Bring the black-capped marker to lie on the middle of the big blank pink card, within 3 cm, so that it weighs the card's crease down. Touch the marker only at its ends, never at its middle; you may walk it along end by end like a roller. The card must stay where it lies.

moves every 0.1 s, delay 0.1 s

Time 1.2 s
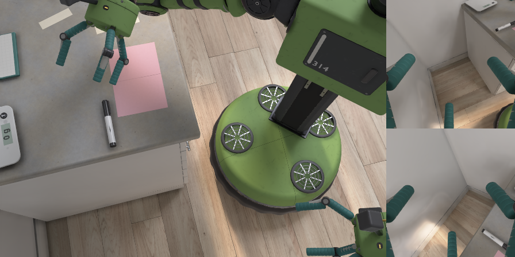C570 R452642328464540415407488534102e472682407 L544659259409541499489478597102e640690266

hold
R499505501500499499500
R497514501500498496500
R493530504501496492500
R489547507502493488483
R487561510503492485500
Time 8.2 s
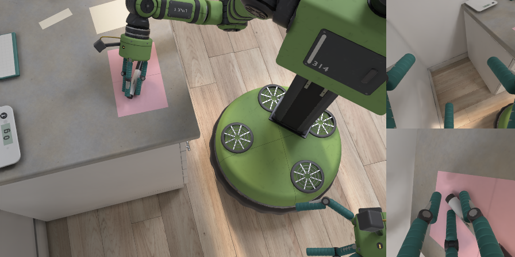C570 R455723361482565426424538552031e526716419 L544659259409541499489478597102e640690266

R500493500
R501484502
R501473504
R503463510500500500540
R504456518501500500540
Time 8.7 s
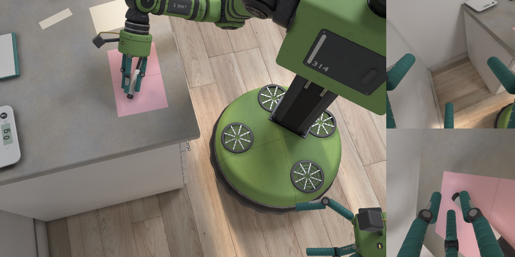C570 R455718362482565427424538552031e525716420 L544659259409541499489478597102e640690266

R507455527501500499540e487478528
R509458535502500499540e493474534
R510466537502500499535e501471537
R508475531e505476530
R505485522e505484520
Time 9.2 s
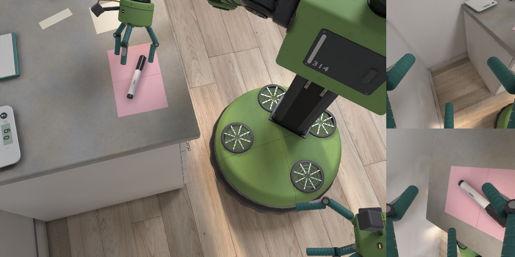C570 R458700375482567428424537554102e521705433 L544659259409541499489478597102e640690266

hold
hold
hold
hold
R501500500
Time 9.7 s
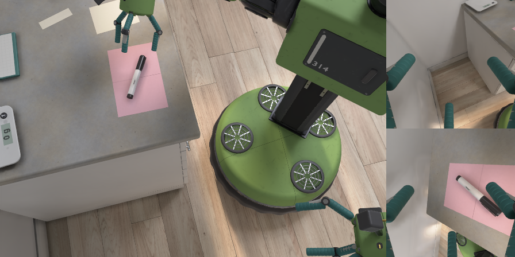C570 R459698378482567428424537554102e522703436 L544659259409541499489478597102e640690266

hold
hold
R500500500
hold
hold
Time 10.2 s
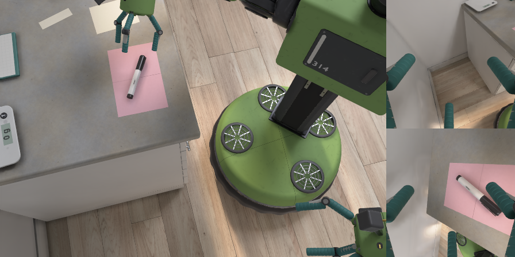C570 R459698378482567428424537554102e522703436 L544659259409541499489478597102e640690266

done
